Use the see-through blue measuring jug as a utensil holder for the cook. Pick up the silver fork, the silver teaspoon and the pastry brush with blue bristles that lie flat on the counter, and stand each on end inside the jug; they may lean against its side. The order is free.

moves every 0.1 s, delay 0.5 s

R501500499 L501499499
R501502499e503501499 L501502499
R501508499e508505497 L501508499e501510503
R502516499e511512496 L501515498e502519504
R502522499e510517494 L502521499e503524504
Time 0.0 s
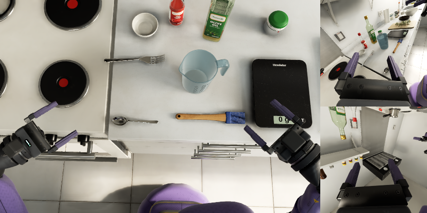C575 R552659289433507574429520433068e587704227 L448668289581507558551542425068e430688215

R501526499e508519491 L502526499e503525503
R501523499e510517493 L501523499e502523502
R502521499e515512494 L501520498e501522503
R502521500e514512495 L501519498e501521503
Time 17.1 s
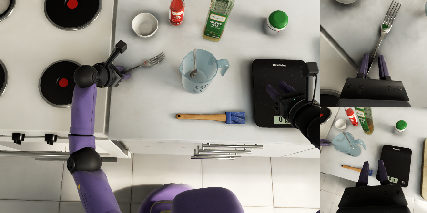C575 R569678311478565573596501528023e613676242 L473727338545581536563500422022e451697265

L501500498
L501502498
L500504497
L500506497
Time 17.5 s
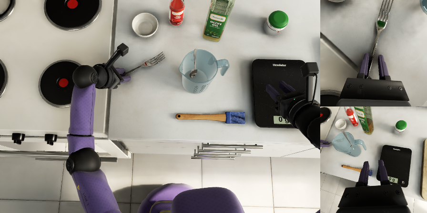C575 R569678311478565573596501528023e613676242 L473727337546582534559500419022e451697265

L500499498
hold
hold
hold
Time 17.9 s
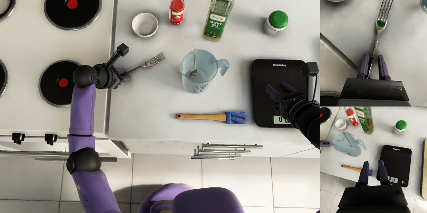C575 R569678311478565573596501528023e613676242 L473727337546582534559500419022e451698265

hold
hold
L500499497500500500478
hold
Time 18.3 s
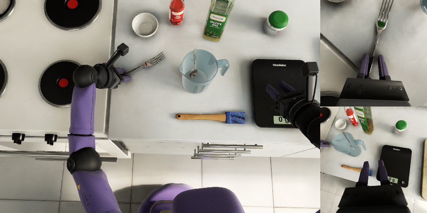C575 R569678311478565573596501528023e613676242 L473727337546582534559500419022e451697265

hold
hold
hold
hold
hold
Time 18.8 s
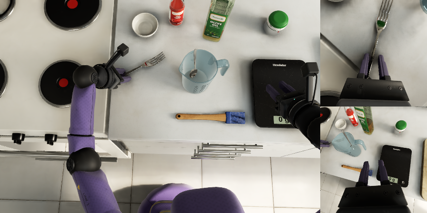C575 R569678311478565573596501528023e613676242 L473727337546582534559500419021e451698265

hold
L503490500505504502500
L506478503510508505500
L510465505514511508500
L513455505518514510500
L516447504521516511500
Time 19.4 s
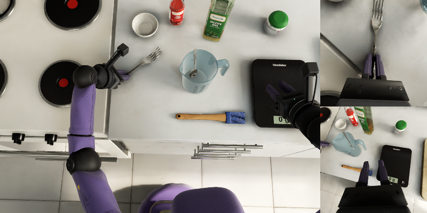C575 R569678311478565573596501528023e613676242 L473727337546582534559500419009e451698265

L518443502523517512500
L520445499524519513500
L521450497524520515500
L523460495523520518500
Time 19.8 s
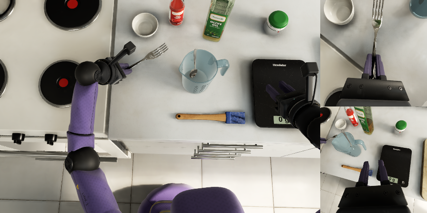C575 R569678311478565573596501528023e613676242 L477713340543579543544523413009e451694266

L524472493521520520500
L523483491519518520500
L520490492517516518500e501496501
L516494493513513515500
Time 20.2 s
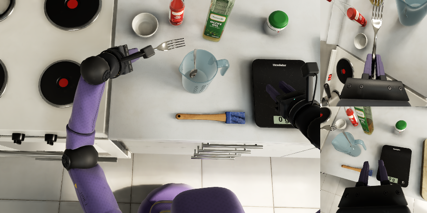C575 R569678311478565573596501528023e613676242 L486690340541570558510560420009e451687268

L511496494509509511500
L505498496505505506500
hold
hold
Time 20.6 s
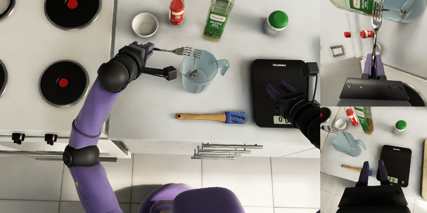C575 R570678311478565573596501528023e613676242 L496681338538564567469577444009e452684269

hold
hold
hold
L499499499
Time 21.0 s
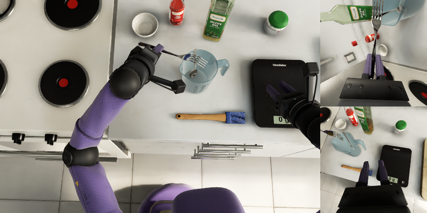C575 R570678311478565573596501528023e613676242 L499680336537562569456577454009e452684269

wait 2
L499500498
hold
L502498498503502503500
L507496496507506508500
L511495494511509512500
L513496494512509514500
L515499494512509514500
L516501494512509514500
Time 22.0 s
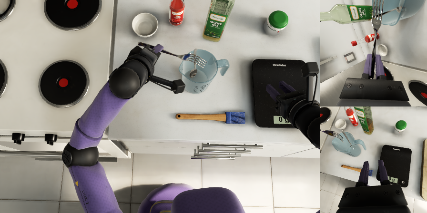C575 R569678311478565573596501528023e613676242 L499680337537562569456577455009e452684269

L516504494512509514500
L515506494511509515500
L514509494511509515500
L514511493511508515500
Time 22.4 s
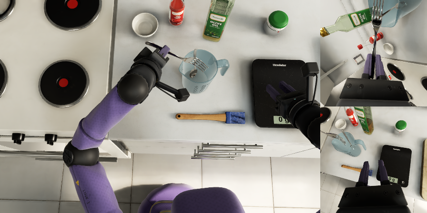C575 R569678311478565573596501528023e613676242 L504679335535557575437573474009e453684269

L512513493511507515500
L510515493510507516500
L507516493509507516500
L504516493509506516500
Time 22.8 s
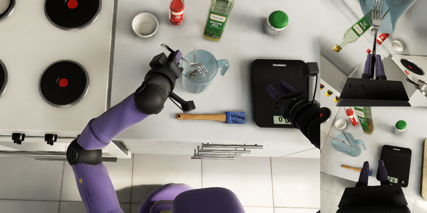C575 R570678311478565573596501528023e613676242 L512681333533551580419559495009e454685270

L501514494508505514500
L499511496506503510500e498501499
L498506498504501507517
hold
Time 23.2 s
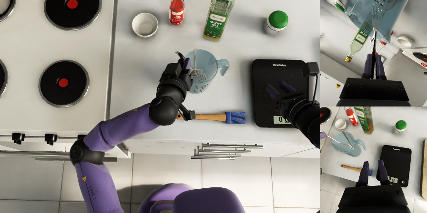C575 R570678311478565573596501528023e613676242 L517688331530545584408537513009e455688270

hold
hold
hold
L499500498
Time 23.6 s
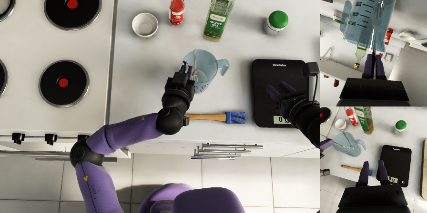C575 R570678311478565573596501528023e613676242 L518693329527541587404517522009e454689269

hold
hold
hold
hold
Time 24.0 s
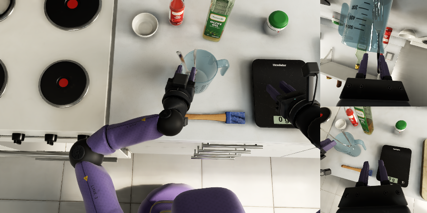C575 R570678311478565573596501528023e613676242 L518694329526541587404515522026e454689269

L496491490500502501500
L494484479498505502500
L494484470495511507500
L496489466493518511500
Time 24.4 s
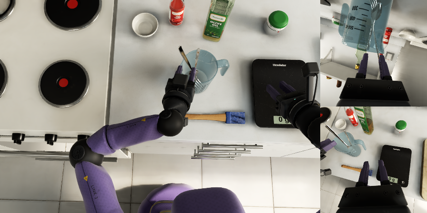C575 R570678311478565573596501528023e613676242 L518694329527541587404515522026e454689269

L500503468492525515500
L505517473491529517514
L507527479491530518500
L507531485492529517500
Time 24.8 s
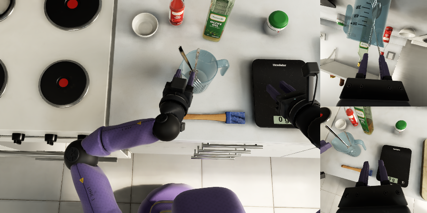C575 R570678311478565573596501528023e613676242 L516689321532546583405511530026e450685268

L505532489492529515500
L504532491493530514500
L503532491494530512500
L501530491494529511500
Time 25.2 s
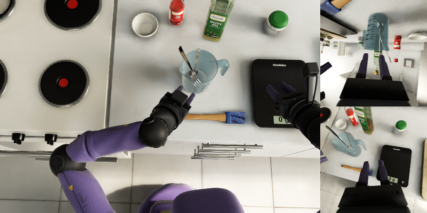C575 R569678311478565573596501528023e613676242 L518695310547565559424496565027e445682265

L500525492494527509500
L499521493494523507500
L498516494495518505500
L498511496497514503500
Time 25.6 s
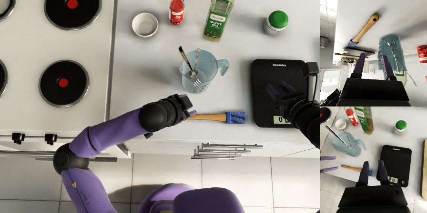C575 R570678311478565573596501528023e613676242 L520710306552581529462492592040e448685266

L499505497498508502500
L499501498
hold
hold
